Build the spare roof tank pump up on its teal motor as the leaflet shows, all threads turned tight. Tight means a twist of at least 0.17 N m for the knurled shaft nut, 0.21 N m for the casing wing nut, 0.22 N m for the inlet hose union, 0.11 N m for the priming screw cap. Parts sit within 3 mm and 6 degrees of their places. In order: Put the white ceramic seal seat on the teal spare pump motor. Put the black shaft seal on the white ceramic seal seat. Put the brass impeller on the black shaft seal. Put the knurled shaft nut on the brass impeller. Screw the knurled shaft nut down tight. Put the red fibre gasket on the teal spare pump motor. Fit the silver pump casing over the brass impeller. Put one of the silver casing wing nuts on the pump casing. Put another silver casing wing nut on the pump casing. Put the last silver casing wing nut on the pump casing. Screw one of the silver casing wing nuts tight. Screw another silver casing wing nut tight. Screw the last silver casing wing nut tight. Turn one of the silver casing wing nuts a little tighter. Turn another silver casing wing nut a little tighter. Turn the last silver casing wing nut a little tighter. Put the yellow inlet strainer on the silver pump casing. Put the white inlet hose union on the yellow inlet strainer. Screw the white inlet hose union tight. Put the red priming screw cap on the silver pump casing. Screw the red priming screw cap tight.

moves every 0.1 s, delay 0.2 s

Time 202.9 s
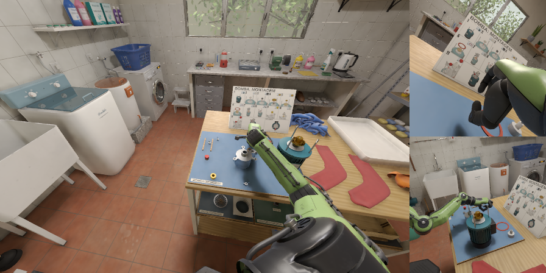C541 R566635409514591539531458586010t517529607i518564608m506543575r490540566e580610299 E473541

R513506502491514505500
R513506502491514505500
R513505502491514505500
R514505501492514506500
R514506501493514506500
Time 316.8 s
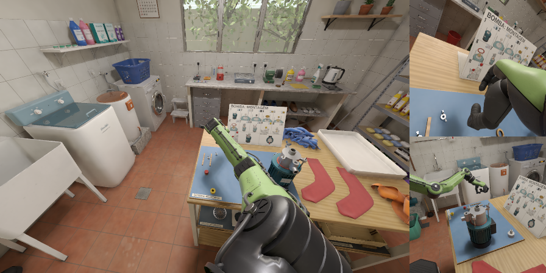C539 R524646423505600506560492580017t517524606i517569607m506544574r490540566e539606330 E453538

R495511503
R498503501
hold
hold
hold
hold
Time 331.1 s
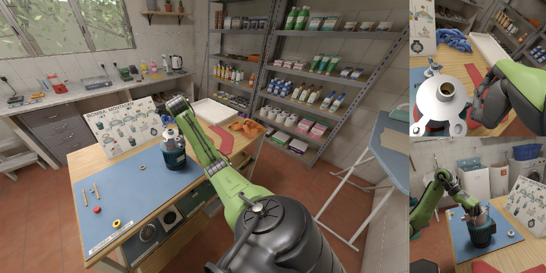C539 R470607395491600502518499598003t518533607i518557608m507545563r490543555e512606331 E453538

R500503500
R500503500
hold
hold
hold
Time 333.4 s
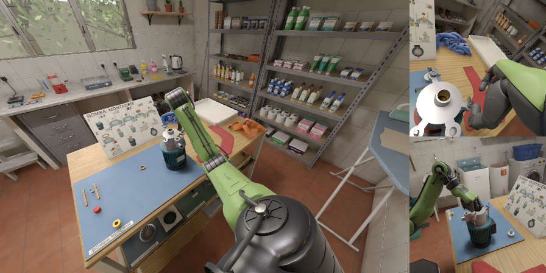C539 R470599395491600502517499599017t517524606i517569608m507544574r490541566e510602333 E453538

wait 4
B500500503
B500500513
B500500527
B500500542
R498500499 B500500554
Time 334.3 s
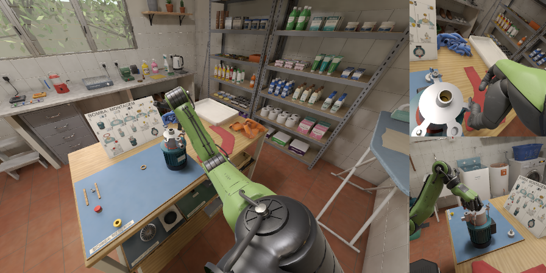C539 R470599395491600502517499599017t517524607i517569608m507544574r490541566e509602333 E453538

B500500563
B500500569
B500500574
R499500500 B500500574
B500500572
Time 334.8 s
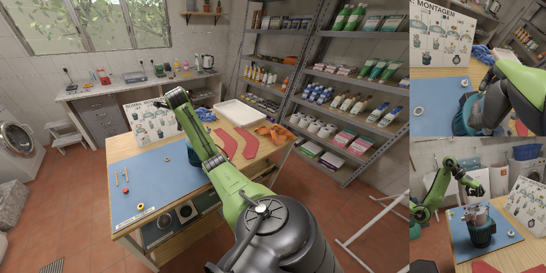C539 R470599395491600502517500599017t517524607i517569608m507544574r490541566e509602333 E453538

B500500566
B500500558
R501499499 B500500548
B500500535
R501500500 B500500521
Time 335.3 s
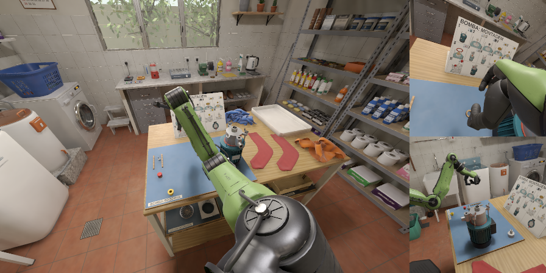C539 R470599395491600502517500599017t517524607i517569608m507544574r490541566e510602333 E453538

hold
R502500501
R501499500500500500500
hold
hold
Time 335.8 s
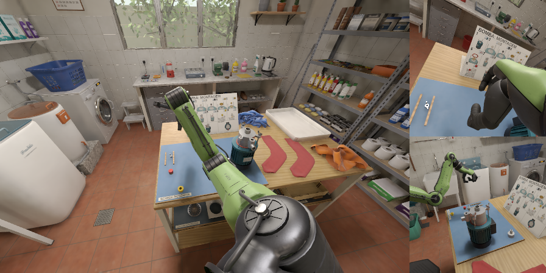C539 R471599395492600502517499599017t517524607i517569608m507544574r490541566e510602333 E453538

hold
R500500500
hold
hold
R494509502502497500500
R489519504505494500500
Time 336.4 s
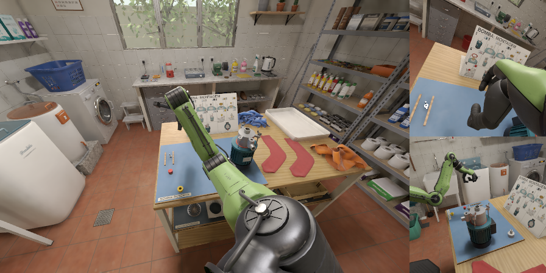C539 R471599395491600502517499599017t517524607i517569608m507544574r490541566e510602333 E453538

R488524504508491500500
R489524503511490501500
R491522502513489501500
R492521501513489501500
R492521501513489502500
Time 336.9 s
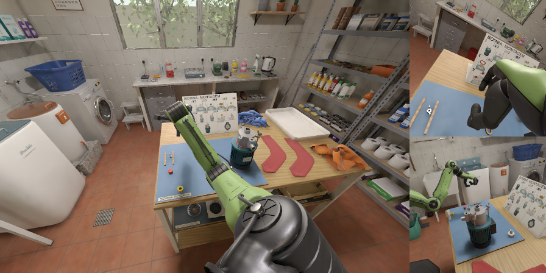C539 R466610397490599514503486599017t517524607i517569608m507544574r490541566e513610328 E453538

R491522502513490503500
R491525502512489504500
R490530502510490504500
R488536504503493503500
R485539507496497501500
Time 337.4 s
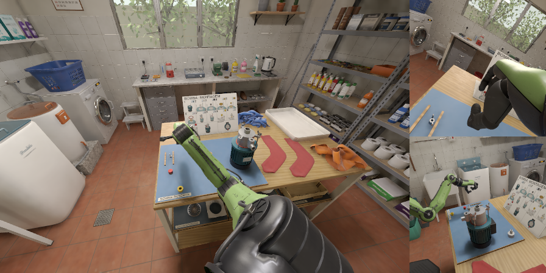C539 R461622399481592534485463592017t517524607i517569608m507544574r490541566e524620320 E453538

R484535507490502499500
R486529506486505498500
R489523505485506499500
R490522505485507499500
R489524506485507500500
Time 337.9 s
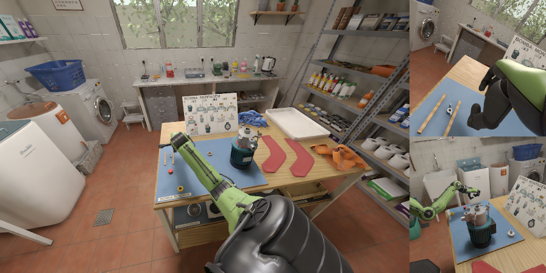C539 R454640402482596521485477596017t517524607i517569608m507544574r490541566e517622317 E453538

R488525506486507500500
R489522505490504500500
R492516504495502500500
R496509502
hold
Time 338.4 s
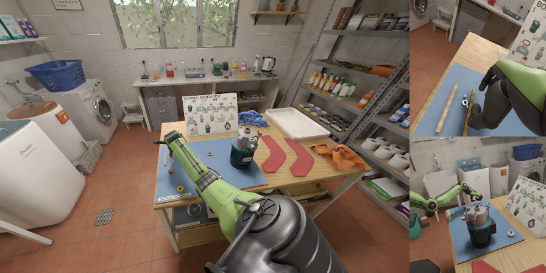C539 R448653404483599500496500600017t517524607i517569608m507544574r490541566e503615321 E453538

hold
R495507502500499501500
R490515503500499502500
R492521502500498501500
R497522501
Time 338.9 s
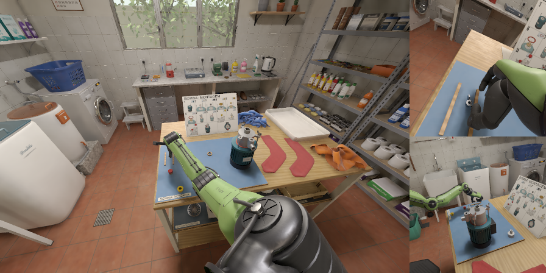C539 R445656405482598499495500600017t517524607i517569608m507544574r490541566e501614322 E453538

R500519500
R501514500501499501500
R500509500
R500506500
hold
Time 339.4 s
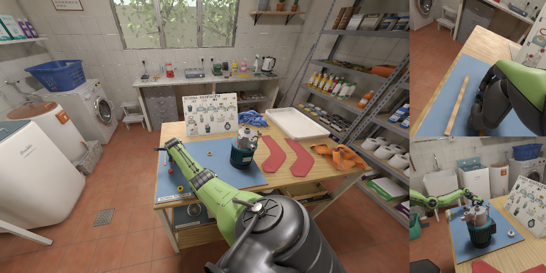C539 R444666405481598499493500600017t517524607i517569608m507544574r490541566e498613321 E453538

hold
Rt500504500i500496500
Rt500505500i500495500
Ri500495500
Ri501495500
Ri501495500
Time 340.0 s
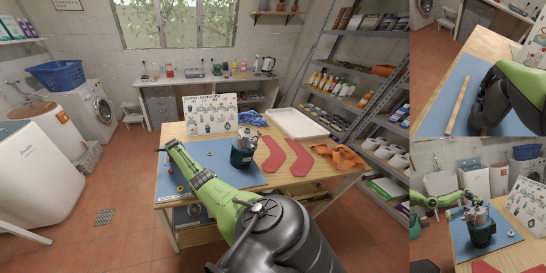C539 R444667406481598499493500600014t517527607i517566608m507544574r490541566e498613321 E453538

Rt501502500i501495500
Rt500503500i500495500
Rt500504500i500495500
Rt500504500i500495500
Rt500500499i500499499
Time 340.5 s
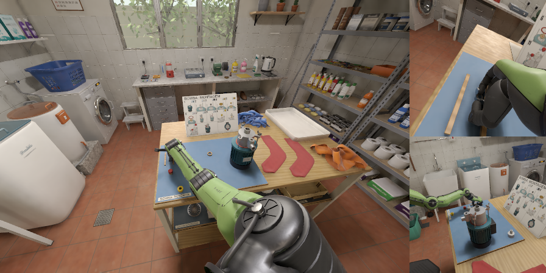C539 R444667406481598499493500600006t518530607i518559608m507544574r490541566e498613321 E453538

Rt501502498i501497498m500500499r500500499
Rt501505497i501495496m500500497r500500497
hold
Rm500500497r500500497
Ri501494497m500500497r500500497
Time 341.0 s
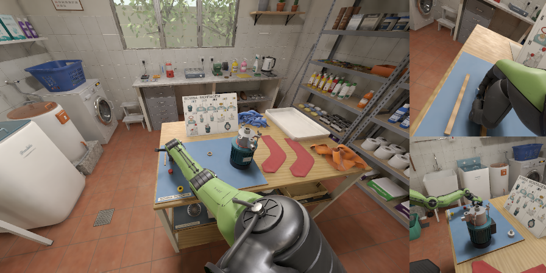C539 R444667406481598499493500600003t518532606i519557608m507544573r490541565e498613321 E453538

Rt499501499i501495498m500500497
Rt499500499i501497498m500500497r500500497
R500499500m500500497
R500494500r500501498
R500486500500500499500i500497499
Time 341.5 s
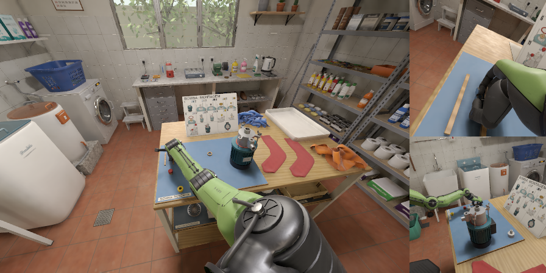C539 R444667406481598499493500600003t518533606i519558608m507544568r490541560e498613321 E453538

R500475499505497499500
R500468498510493499500
R500470498513491500500i501497498
R499475498514491501500t500502499i501496498
R499480498514492502500m500501499r500501499
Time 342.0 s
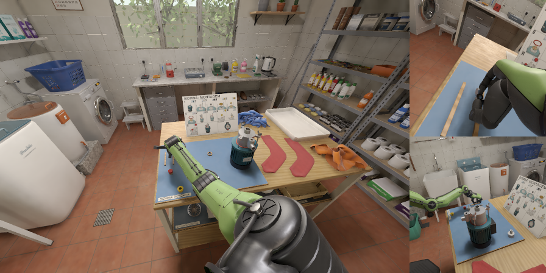C539 R444657406482598505488493599003t518532606i518557608m507544566r490542559e502616320 E453538

R500480498515492503500t500503499i501495498m500501498r500501498
R500479498515492503500i501495497
R500478497515493504500m500500498
R500472497515493504500r500501499
R501466497514494503500t500503498i501494496
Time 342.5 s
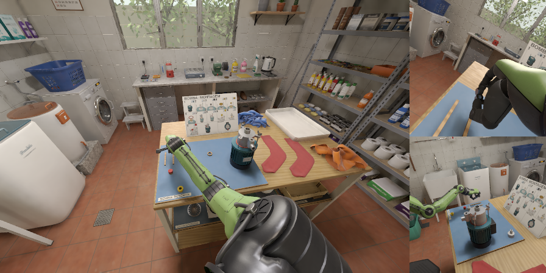C539 R444645406476593528474466590003t518533606i519558608m507545564r490543557e511622315 E453538

R500458498510497501500
R499453499505500499500
R498449500502502498500i501493496
R498450500500502497500
R499449500499502495500
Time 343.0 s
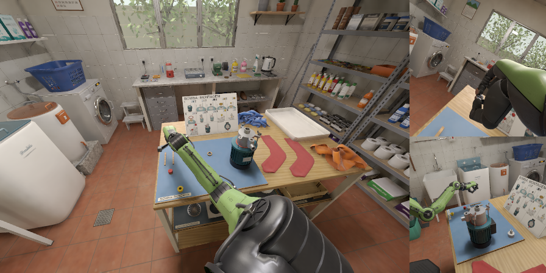C539 R444624405470584545469447579003t518533606i519558608m507545563r490544556e516623316 E453538

R499449500498502495500
R499449500499502496500
R500450500500501497500
R500457499501500497500
R500468499
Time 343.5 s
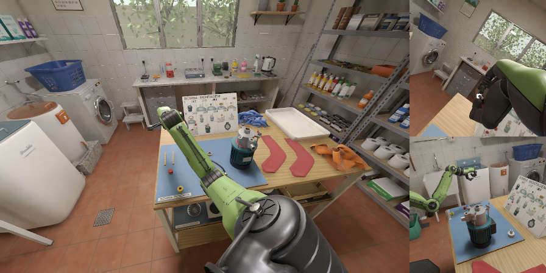C539 R444597405478587545468450581003t518533606i519558608m507545563r490544556e507612325 E453538

R500482500501500499500
hold
hold
hold
B500500497
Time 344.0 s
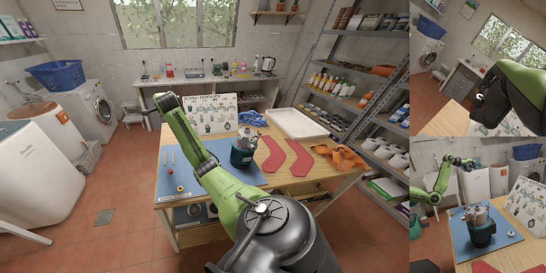C539 R444583405480587546467450580003t518533606i519558608m507545563r490544556e501605329 E453538

B500500488
B500500475
R502500500 B500500462
B500500451
B500500441
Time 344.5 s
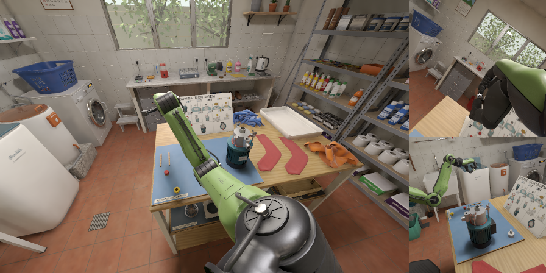C539 R444583405481587546467450580003t518533606i519558608m507545563r490544556e500605329 E453538

R500499500 B500500433
R501499500 B500500427
B500500424
B500500424
B500500425
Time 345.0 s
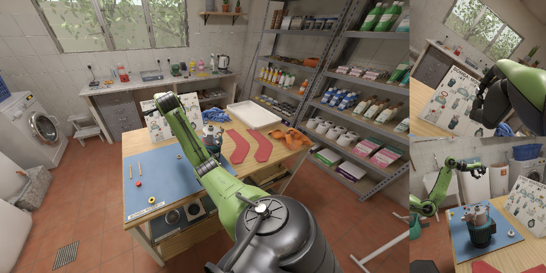C539 R445583405481587546467450580003t518533606i519558608m507545563r490544556e499605329 E453538

B500500429
B500500435
B500500443
R499500500 B500500452
B500500465
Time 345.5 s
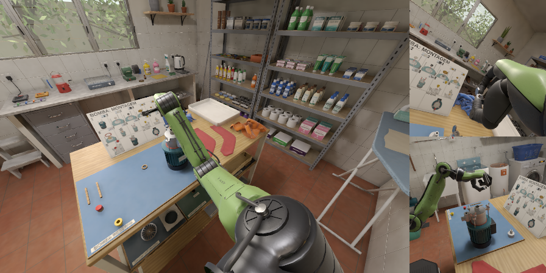C539 R445583405481587546467450580003t518533606i519558608m507545563r490544556e499605329 E453538

B500500478
R499500499 B500500490
R498500499
hold
hold
